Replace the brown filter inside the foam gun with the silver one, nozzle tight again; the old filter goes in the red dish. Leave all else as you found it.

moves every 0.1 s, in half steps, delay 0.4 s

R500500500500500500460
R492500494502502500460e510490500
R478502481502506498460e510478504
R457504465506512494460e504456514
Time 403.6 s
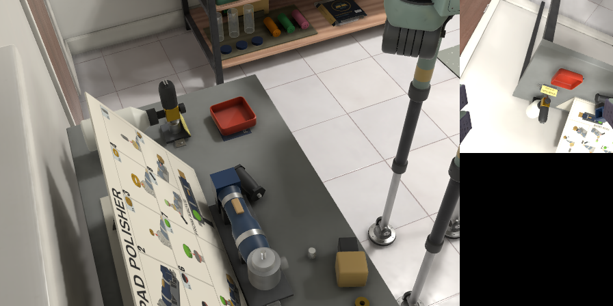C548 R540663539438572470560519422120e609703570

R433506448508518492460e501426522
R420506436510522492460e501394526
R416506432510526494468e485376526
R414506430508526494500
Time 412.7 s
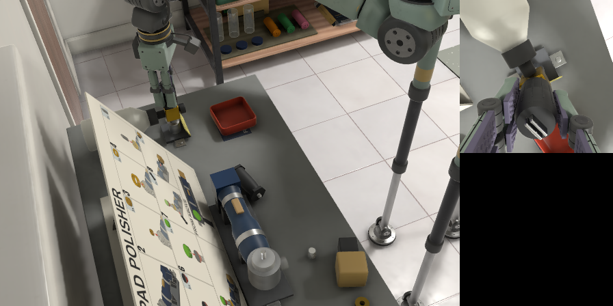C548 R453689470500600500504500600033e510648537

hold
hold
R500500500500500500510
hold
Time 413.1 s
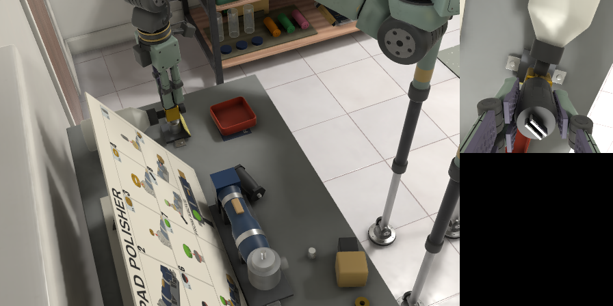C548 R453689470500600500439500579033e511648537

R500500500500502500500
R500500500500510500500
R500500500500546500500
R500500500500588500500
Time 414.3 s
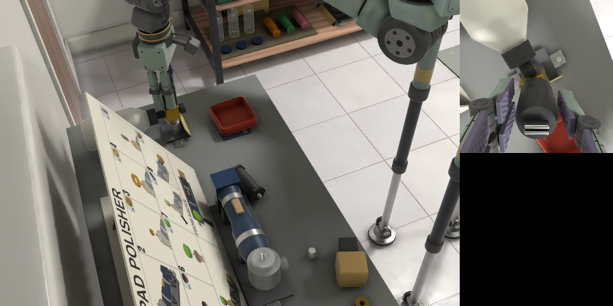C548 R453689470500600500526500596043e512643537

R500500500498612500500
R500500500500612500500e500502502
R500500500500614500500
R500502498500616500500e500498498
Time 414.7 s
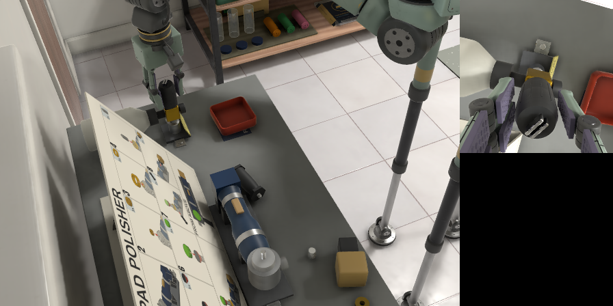C548 R453689470500600500589500546043e514638536

R500500500500614500500e498506500
R500498500500612500500
R500500500500612500500e500500500
R500500500500614500500e498502500
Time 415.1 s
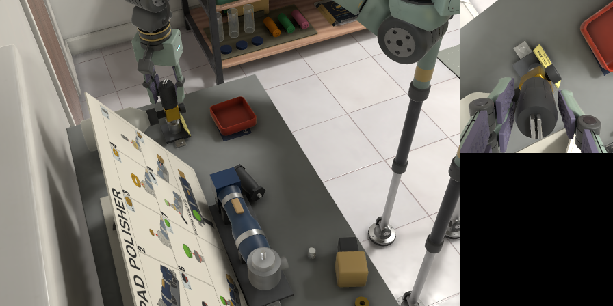C548 R453689470500600500594500466043e514638537

R500500500500614500500e498502500
R500500500500614500500e498506502
R500500500500614500500
R500500500500614500500e500500500
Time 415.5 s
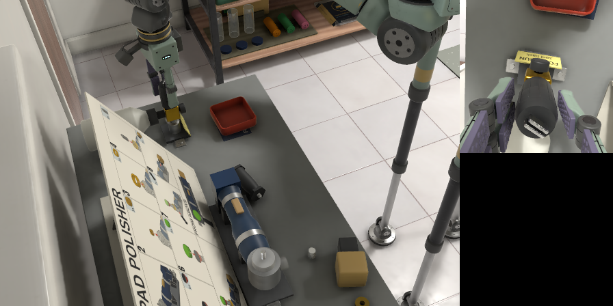C548 R453689470500600500539500408043e514637536

R500500500500612500500e498504500
R500500500500614500500
R500500500500612500500e500502500
R500498500500614500500e498504500
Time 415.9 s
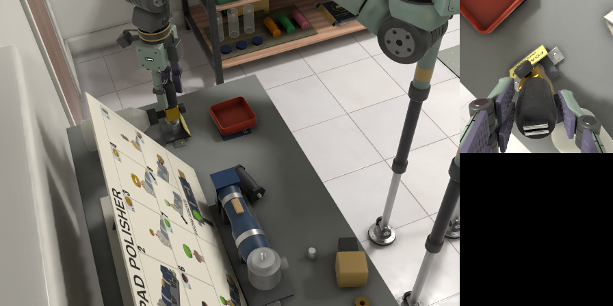C548 R453689470500600500458500409043e514638537

R500502500500614500500
R500500500500604500482
R500500500500568500500
hold
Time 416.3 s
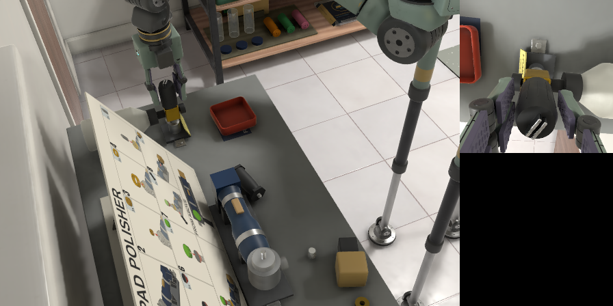C548 R453689470500600500405500468043e514637536

R500500500500506500500
R500500500500494500500
R500500500500454500500
R500500500500412500500
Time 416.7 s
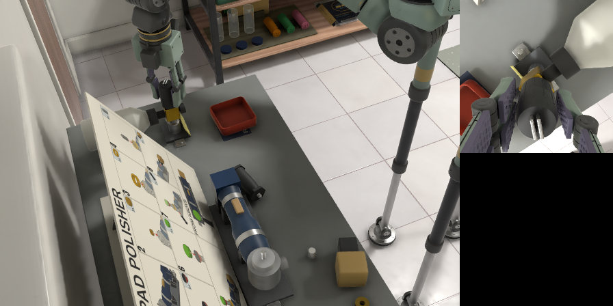C548 R453689470500600500406500534040e515634536

R500500500500390500500
R500500500500386500500
R500500500500386500500
R500500500500386500500e488534504
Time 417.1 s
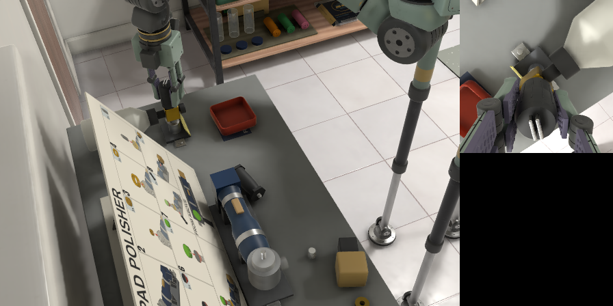C548 R453689470500600500404500527033e515635536

R500500500500386500500
R500500500500386500500
R500500500500386500500
R500500500500386500500
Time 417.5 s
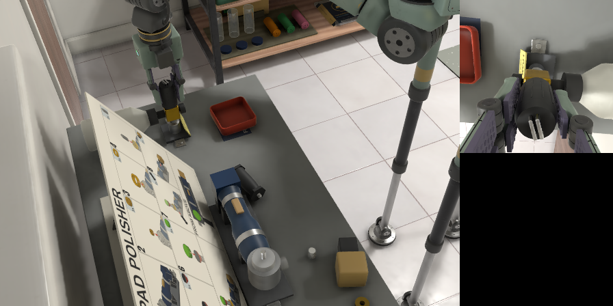C548 R453689470500600500414500449033e513640537

R500500500500388500500e500496498
R500500500500386500500
R500500500500388500500
R500500500500384500500e496506498
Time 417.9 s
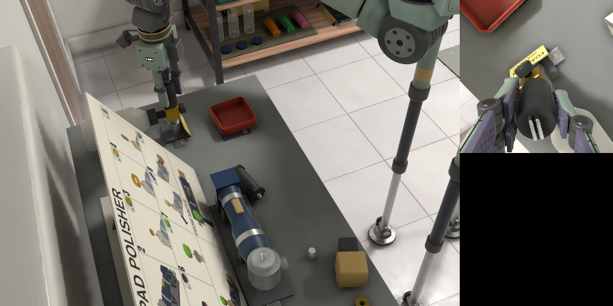C548 R453689470500600500480500402033e511646537

R500500500500386500500e504490500
R500500500500388500500
R500500500500388500500
R500500500500388500500e502494500
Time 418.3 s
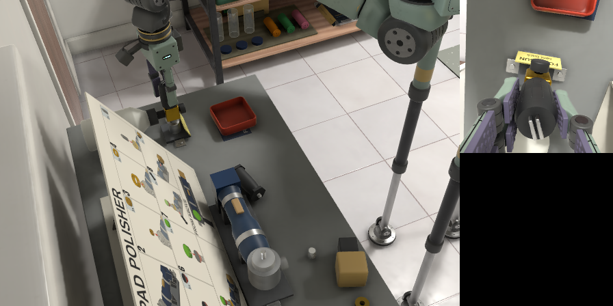C548 R453689470500600500558500418033e511648537

R500500498500384500500
R500500500500386500500
R500500500500386500500e500498500
R500500500500388500500e504486500
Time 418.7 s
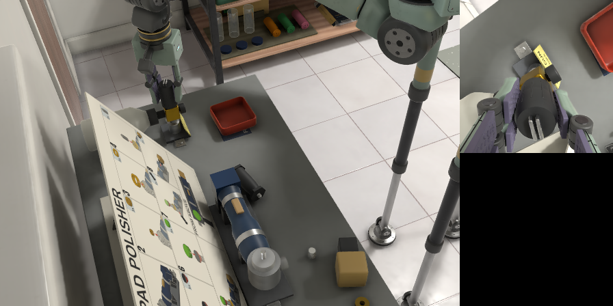C548 R453689470500600500599500487033e511648537

R500500500500386500500
R500500500500386500500
R500500500500386500500e502496500
R500500500500386500500
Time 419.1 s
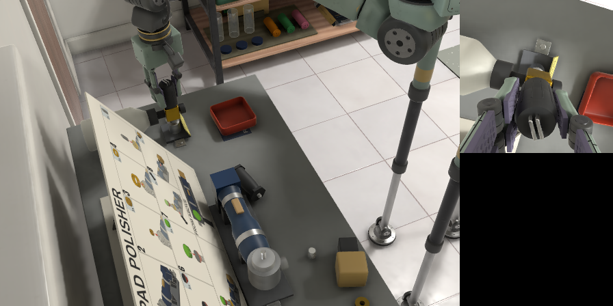C548 R453689470500600500577500564033e511648537

R500500500500388500500e498504500
R500500500500392500500
R502500500500430500500
hold
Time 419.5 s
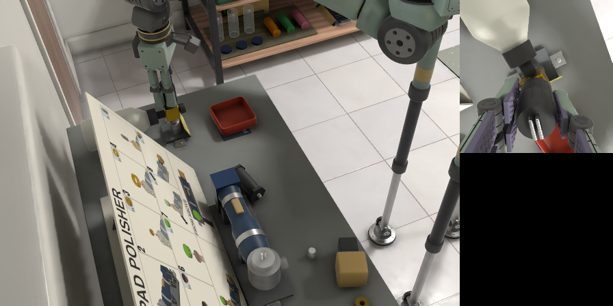C548 R453689470500600500504500600033e511647537

R500500500500496500500
hold
hold
R500500500500500500510
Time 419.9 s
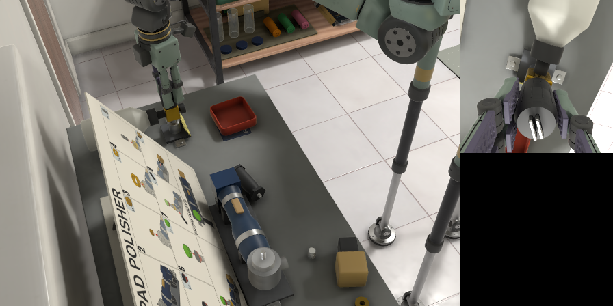C548 R453689470500600500441500581033e510649537

hold
R500500500500502500500
R500500500500510500500
R500500500500546500500
R500500500500588500500
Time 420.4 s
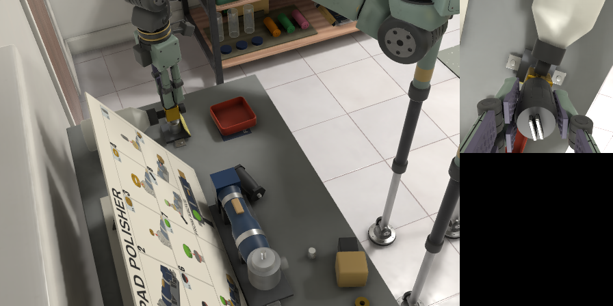C548 R453689470500600500437500578033e510649537

R500498500500608500500
R500500500500612500500
R500500500500614500500
R502500500500614500500
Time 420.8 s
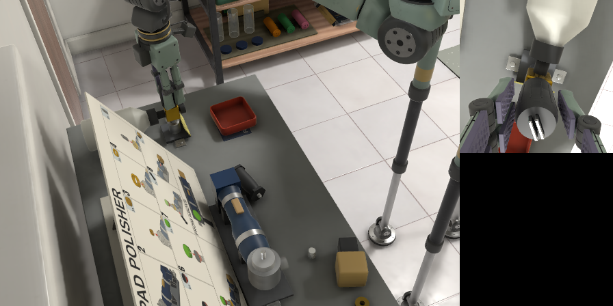C548 R453689470500600500449500586043e510648537

R500500500500612500500
R500500500498612500500
R500500500498612500500e514468498
R500498500500612500500e508482498
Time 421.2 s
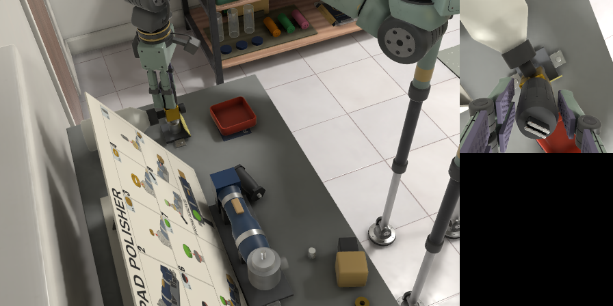C548 R453689470500600500527500596043e512644537

R500498500500614500500e502496500
R500500500500614500500
R500502500500614500500e500500500
R500500500500616500500e498504500
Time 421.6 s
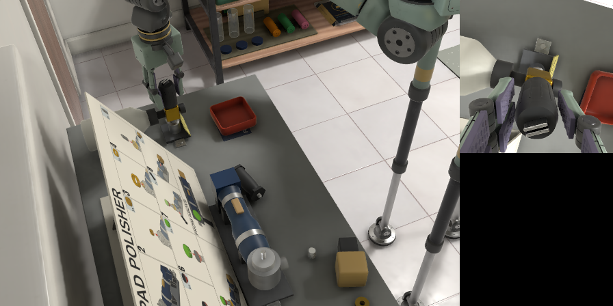C548 R453689470500600500588500547043e514639537

R500500500500612500500e500498500
R500500500500612500500e500500500
R500500500500614500500
R500500500500614500500e500502500
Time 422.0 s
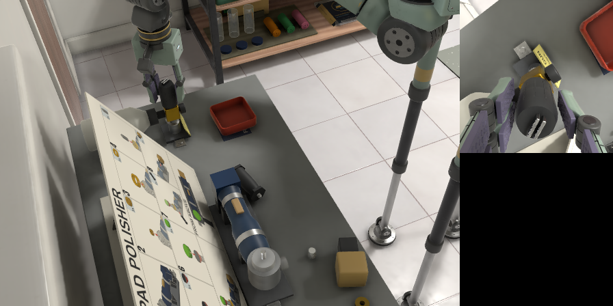C548 R453688470500600500594500465043e514637536

R500498500500614500500e498504500
R500500500500614500500e498502500
R500502500500610500500e498506502
R500500500500612500500
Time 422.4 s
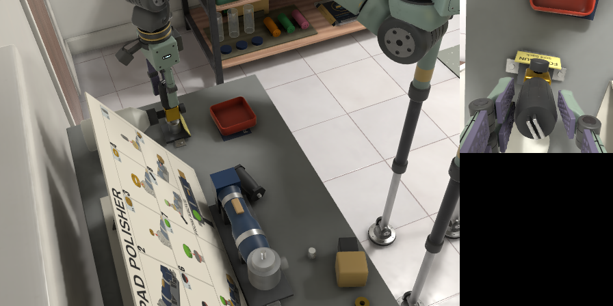C548 R453689470500600500539500408043e515637536

R500500500500614500500e500500500
R500498500500614500500e498504500
R500502500500612500500
R500502500500612500500e498502500
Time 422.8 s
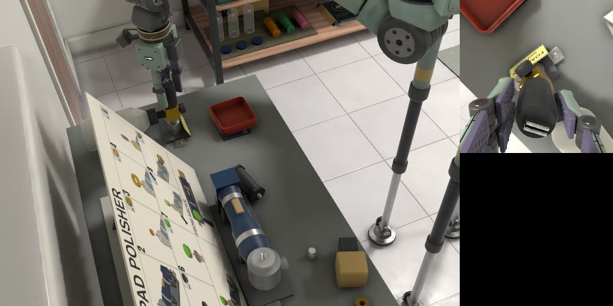C548 R453688470500600500459500409043e514638537

R500498500500612500500
R500500500500606500482e502492498
R500500500500570500500
R500500500500528500500
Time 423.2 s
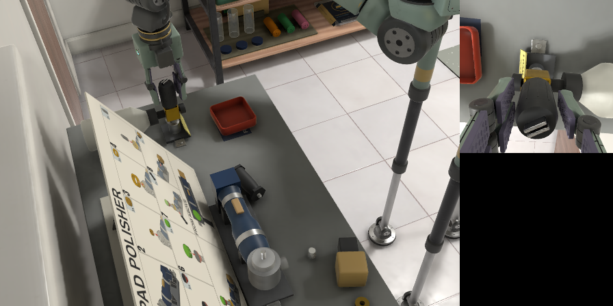C548 R453689470500600500405500469043e515637536

hold
R500500500500492500500
R500500500500454500500
R500500500500412500500
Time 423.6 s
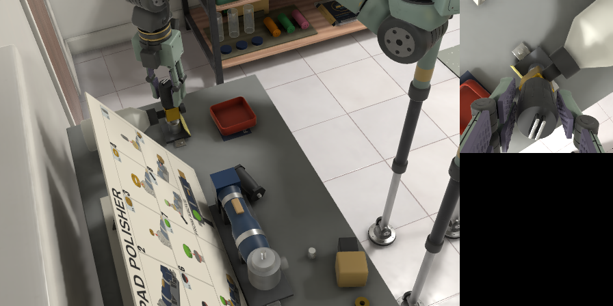C548 R453689470500600500407500536037e515636536

R500500500500392500500
R500500500500388500500
R500500500500388500500
R500500500500386500500
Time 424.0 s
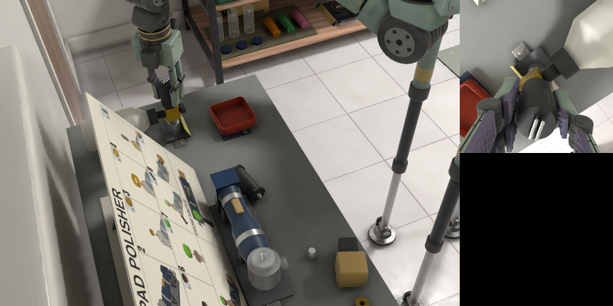C548 R453688470500600500403500526033e515637536

R500500500500386500500
R500500500500386500500e490528500
R500500500500384500500
R500500500500386500500e496508498
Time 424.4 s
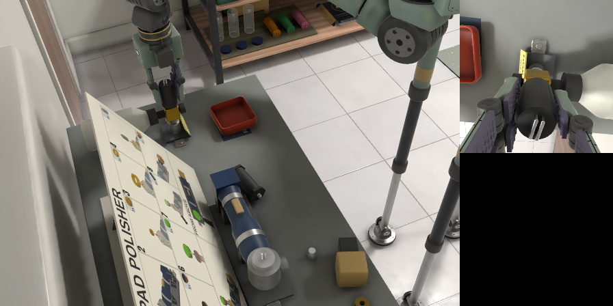C548 R453688470500600500414500449033e513642537

R500500500500386500500e502494500
R500500500500386500500
R500500500500386500500e498506500
R500500500500384500500e502490498
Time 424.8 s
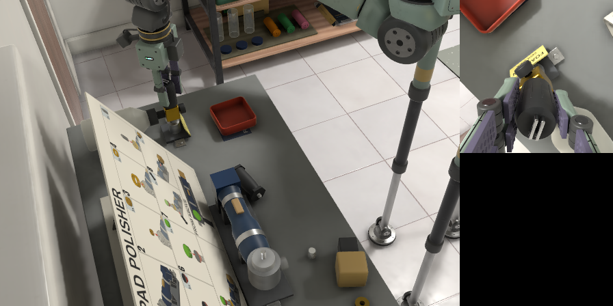C548 R454688470500600500469500405033e511647537

R500500500500384500500
R500500500500384500500
R500500498500388500500e502496500
R500500498500386500500
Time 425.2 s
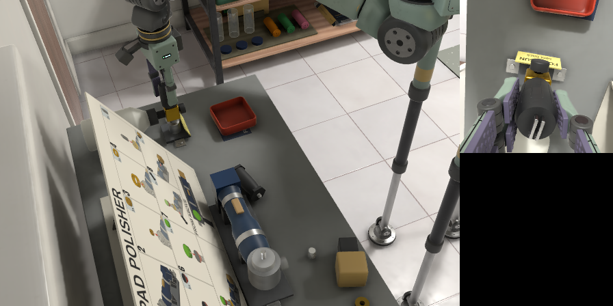C548 R453688471500600500557500418033e511647537

R500500498500386500500
R500500498500384500500e502498502
R500498498500386500500e506486502
R500498500500386500500
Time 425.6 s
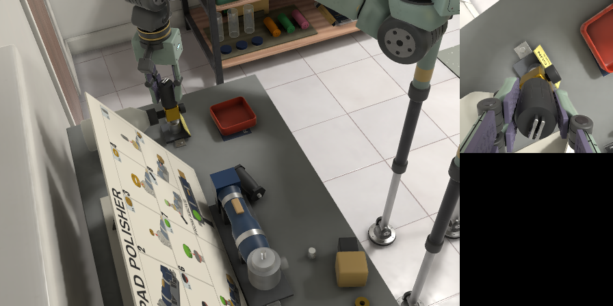C548 R453688471500600500599500488033e511647537

R500496500500388500500
R502496498500384500500e502496500
R502496498500386500500
R502494500500384500500e500502500
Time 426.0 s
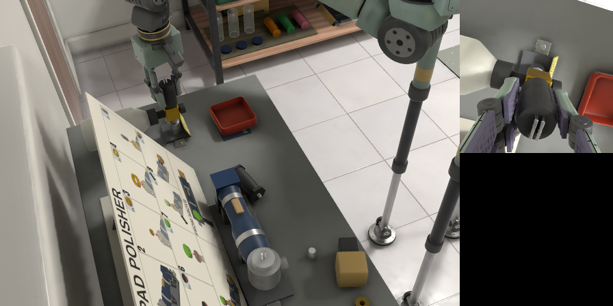C548 R453688471500600500576500565033e511646537

R502494500500384500500
R502492500500394500500
R502492500500432500500
R502492500500474500500
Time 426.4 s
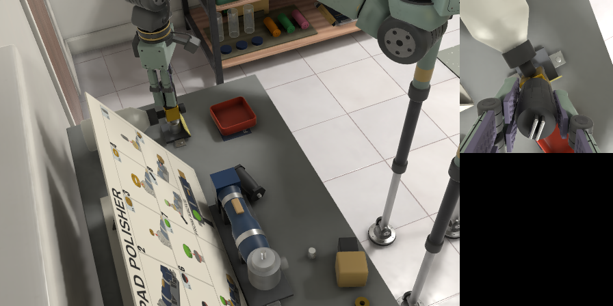C548 R453688470500600500505500600033e511647537

hold
hold
R502496500500502500510
R502500500500502500509
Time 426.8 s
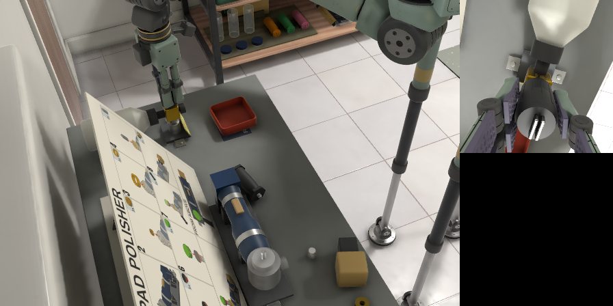C548 R453688470500600500439500579033e510650537

hold
R498504500500508498500
R498502500500548498500
R500500500500588500500
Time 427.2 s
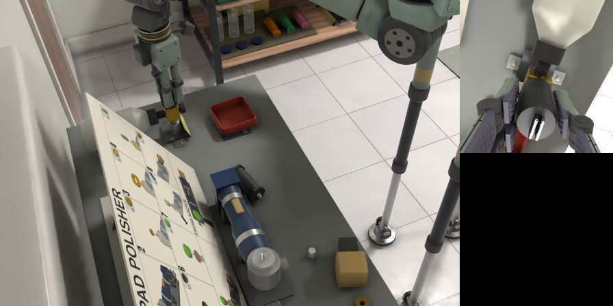C548 R453688470500600500437500578035e510650537

R500500500500608500500
R500500500500614500500
R500500502500614500500
R500500500500612500500
